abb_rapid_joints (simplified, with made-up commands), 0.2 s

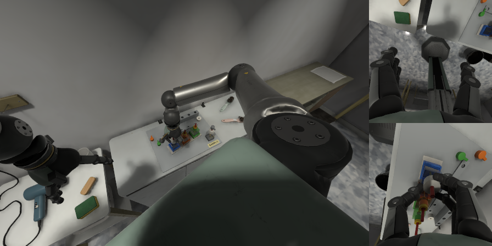R joints 71 49 -96 109 -73 -22 130, 450 -241 124, 6 -2 -100, 95 31 5, 31, tips 0 -22 145, 23 14 145, 0 27 147, -23 13 144. L joints 122 33 -107 131 -73 21 -83, 391 124 381, 0 0 -100, 0 -100 0, 126, tips 0 76 145, 23 -74 147, 0 -74 147, -23 -74 147. Torso joints 883. Base. Head -39 53. Camera 113 -48 801, 46 -38 -80, -63 -78 0
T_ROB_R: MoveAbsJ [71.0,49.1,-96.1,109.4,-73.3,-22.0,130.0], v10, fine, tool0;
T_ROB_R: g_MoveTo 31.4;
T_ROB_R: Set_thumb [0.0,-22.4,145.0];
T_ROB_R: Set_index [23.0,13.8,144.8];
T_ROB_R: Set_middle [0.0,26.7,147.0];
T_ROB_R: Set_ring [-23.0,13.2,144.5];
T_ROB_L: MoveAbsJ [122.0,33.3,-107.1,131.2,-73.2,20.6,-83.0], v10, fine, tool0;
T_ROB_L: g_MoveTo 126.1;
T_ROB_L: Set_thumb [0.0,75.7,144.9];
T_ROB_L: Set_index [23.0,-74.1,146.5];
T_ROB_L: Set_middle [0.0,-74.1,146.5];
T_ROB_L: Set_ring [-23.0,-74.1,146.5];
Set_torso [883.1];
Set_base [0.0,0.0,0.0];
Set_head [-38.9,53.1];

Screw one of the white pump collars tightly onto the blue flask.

T_ROB_R: MoveAbsJ [71.6,47.5,-96.9,108.8,-74.9,-22.3,153.3], v40, fine, tool0;
T_ROB_R: g_MoveTo 32.3;
T_ROB_R: Set_thumb [0.0,-22.9,145.0];
T_ROB_R: Set_index [23.0,14.8,144.7];
T_ROB_R: Set_middle [0.0,27.1,146.9];
T_ROB_R: Set_ring [-23.0,14.7,144.5];
T_ROB_L: MoveAbsJ [122.1,33.3,-107.1,131.2,-73.2,20.6,-83.0], v10, fine, tool0;
Set_base [-0.1,-0.2,0.0];
